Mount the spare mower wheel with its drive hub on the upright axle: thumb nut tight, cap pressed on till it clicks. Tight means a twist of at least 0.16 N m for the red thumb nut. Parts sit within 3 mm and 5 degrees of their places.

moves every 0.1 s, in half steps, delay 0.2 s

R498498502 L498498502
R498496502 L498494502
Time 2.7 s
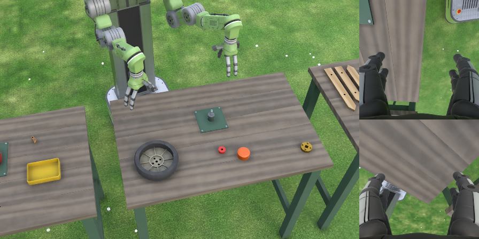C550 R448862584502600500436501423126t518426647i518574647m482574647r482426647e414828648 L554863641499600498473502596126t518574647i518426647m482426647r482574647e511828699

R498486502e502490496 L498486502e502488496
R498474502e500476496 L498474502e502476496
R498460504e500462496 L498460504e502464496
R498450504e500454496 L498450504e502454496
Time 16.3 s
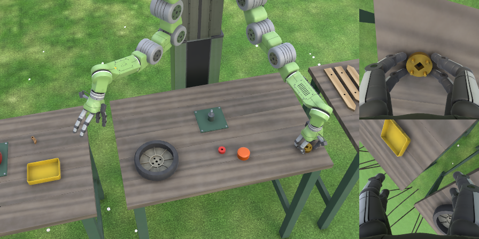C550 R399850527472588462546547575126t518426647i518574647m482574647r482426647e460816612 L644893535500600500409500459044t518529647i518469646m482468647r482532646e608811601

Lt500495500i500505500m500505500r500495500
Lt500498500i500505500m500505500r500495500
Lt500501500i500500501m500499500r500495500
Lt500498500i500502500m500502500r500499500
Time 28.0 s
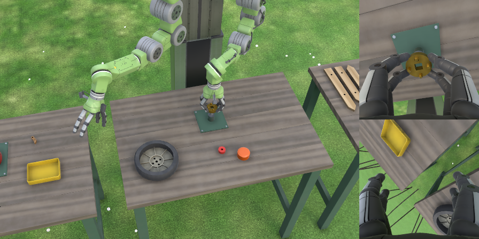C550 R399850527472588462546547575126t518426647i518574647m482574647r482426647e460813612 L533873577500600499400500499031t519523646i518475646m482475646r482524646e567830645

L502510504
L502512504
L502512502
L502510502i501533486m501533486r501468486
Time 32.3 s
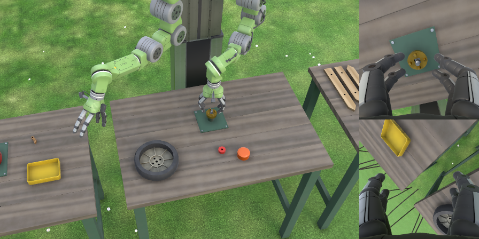C550 R399850527472588462546547575126t518426647i518574647m482574647r482426647e460813612 L532872576497599489401498511056t518536646i518464646m482464646r482536646e568833648

L495486495477528507500
L495486495477528507500
L495488495477528507500
L495486495477528507500
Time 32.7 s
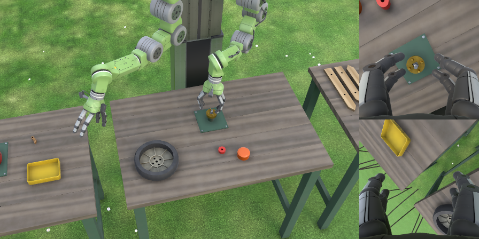C550 R399850527472588462546547575126t518426647i518574647m482574647r482426647e460813612 L531869574488596474405497532056t518536646i518464646m482464646r482536646e571836654

L495488495477526505500
L494490497481522506500e513504526
L496492498485516504500
hold
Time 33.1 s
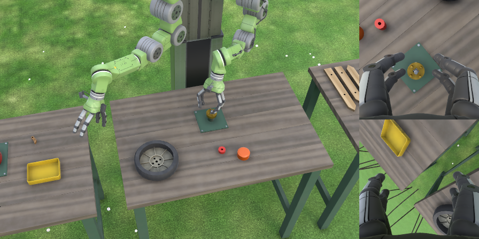C550 R399850527472588462546547575126t518426647i518574647m482574647r482426647e460813612 L529866572479590463413499549056t518536646i518464646m482464646r482536646e574838660

hold
hold
L488500482500496500500t500497500i500503500m500503500r500497500
L474502461500492500500i500504500m500504500r500496500
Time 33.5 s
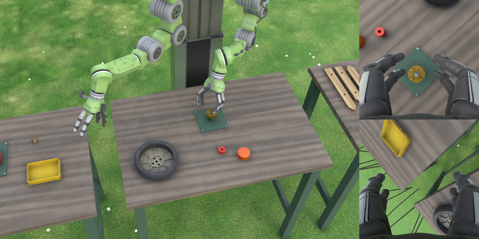C550 R399851527472588462546547575126t518426647i518574647m482574647r482426647e460813612 L528866572477589461414500551056t518536646i518464646m482464646r482536646e575838661

L459502437498488500500t500490499i500514498m500514498r500486498
L449502423498486500500t500499500i500502500m500502500r500498500
L444502415498484502500r500502501
L444504413498484502500t500503501i500495501
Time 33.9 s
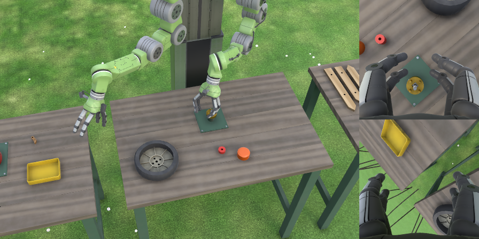C550 R399850527472588462546547575126t518426647i518574647m482574647r482426647e460813612 L521867560480589459411501545040t518529646i518473646m482472646r482527645e568838649

L444506415498484502500
L444508415498484500500
L444514415498484500500i500499500
L444518415498484502500
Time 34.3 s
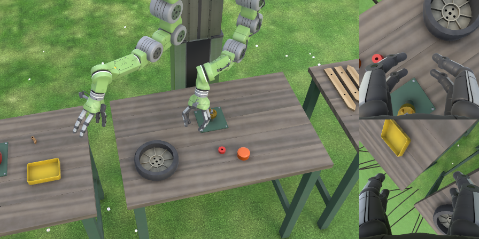C550 R399850527472588462546547575126t518426647i518574647m482574647r482426647e461813612 L510868542485589457406501534048t518532647i518468647m482468646r482532647e557834632

L445520417500484502500
L447518419500486502500
L454516432500488502500
L464512447498490502500
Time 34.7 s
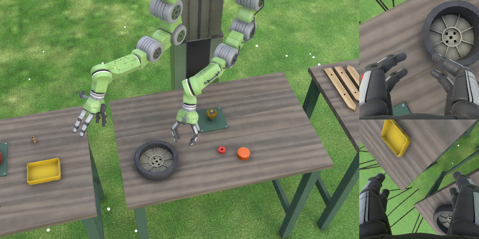C550 R399850527472588462546547575126t518426647i518574647m482574647r482426647e461813612 L498873524490589456403501524048t518532647i518468647m482468646r482532647e546826616

L481506472
L495500491498498502500
hold
hold
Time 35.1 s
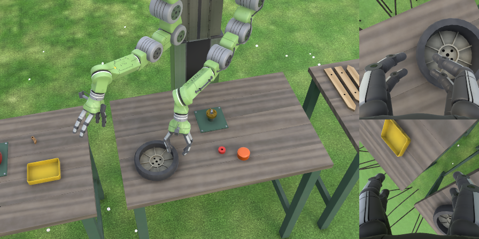C550 R399851527472588462546547575126t518426647i518574647m482574647r482426647e461813612 L493875516492589456402500519048t518532647i518468647m482468646r482532647e541821609

L496504483
L490510467
L488518462
L493530475
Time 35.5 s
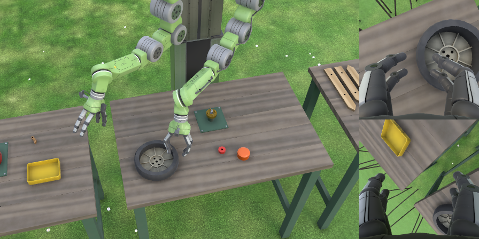C550 R399850528472588462546547575126t518426647i518574647m482574647r482426647e461813612 L493876513491589455402500519048t518532647i518468647m482468646r482532647e540818606

L497538490
L500540500
L502540504
L504536504
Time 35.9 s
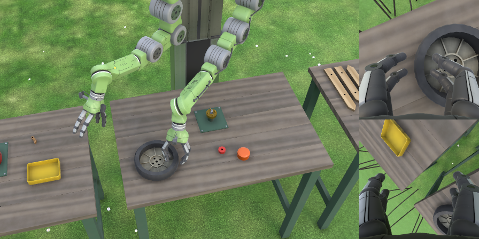C550 R399851527472588462546547575126t518426647i518574647m482574647r482426647e461813612 L491883509491589456402500519048t518532647i518468647m482468646r482532647e538815602

L502522504
hold
L502502504
Lt500497500i500503500m500502500r500498500
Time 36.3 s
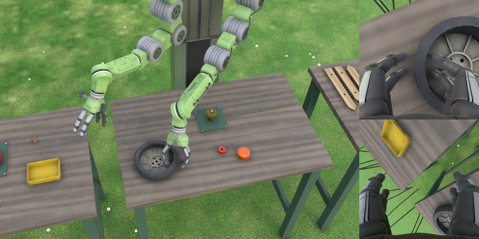C550 R399850527472588462546547575126t518426647i518574647m482574647r482426647e461813612 L491888509491589455402500519048t518532647i518468647m482468646r482531647e537815601

Lt500494500i500505500m500505500r500495500
Li500505500
Lt500494500i500505500m500505500r500495500
Lt500494500i500505500m500504500r500495500
Lt500494500i500505500m500504500r500495500
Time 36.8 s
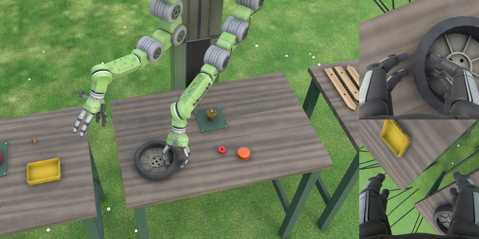C550 R399850527472588462546547575126t518426647i518574647m482574647r482426647e461813612 L491888509491589455402500519038t518527647i518472647m482472646r482528646e537815601

Lt500494500i500505500m500504500r500495500
Lt500494500i500505500m500504500r500495500
Lt500494500i500505500m500504500r500495500
Lt500499500i500505500m500504500r500495500
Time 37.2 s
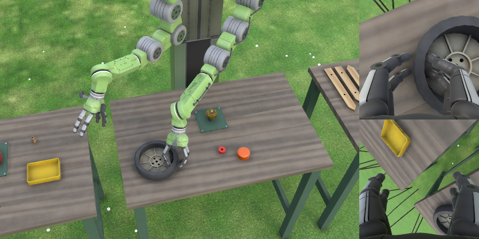C550 R399850527472588462546547575126t518426647i518574647m482574647r482426647e461813612 L491888509491589455402500519024t518519647i518478647m482477646r482523646e537815601

Li500505500m500504500r500496500
Li500501500m500504500r500496500
Lm500505500r500496500
Lm500499500r500496500
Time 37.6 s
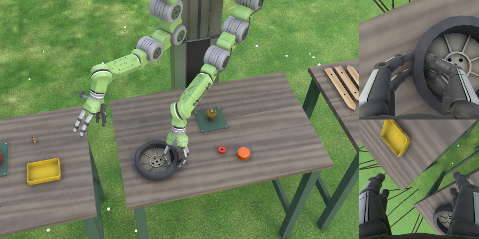C550 R399850527472588462546547575126t518426647i518574647m482574647r482426647e461813612 L491888509491589455402500519019t518517647i518482647m482481646r482519646e537815601

Li500499500r500496501
Lt500495498i500507498m500507498r500495498
Lt500486494i500520492m500521492r500482492
Lt500478490i500531485m500532485r500472485
Lt500477488i500533482m500533482r500469482
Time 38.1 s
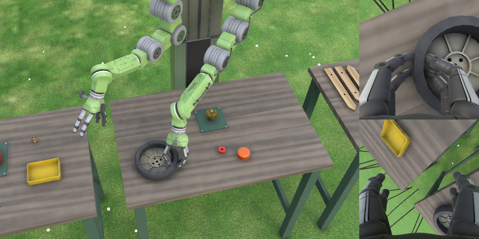C550 R399850527472588462546547575126t518426647i518574647m482574647r482426647e461813612 L491888509491589455402500519016t518515646i518484646m482483646r482515646e537815601

Lr500469483
Lm500532483
Lt500483493i500524489m500524489r500477490
Lt501484493i500523489m500523489r500478490
L504496502500500502500
L504488502503504510500
L506476501504510521500
